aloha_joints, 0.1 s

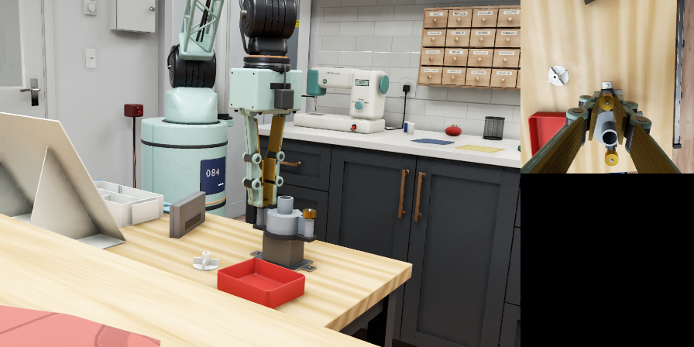R joints 37 44 95 0 40 -25, 694 -493 950, 1 0 -100, 21 98 0, 23. Torso joints 153. Camera 1314 -1351 1196, -58 79 -19, 80 60 4
[0.640, 0.769, 1.666, 0.004, 0.699, -0.434, 0.13, 0.153]

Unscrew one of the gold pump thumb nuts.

[0.637, 0.769, 1.666, -0.007, 0.703, -0.791, 0.00, 0.153]
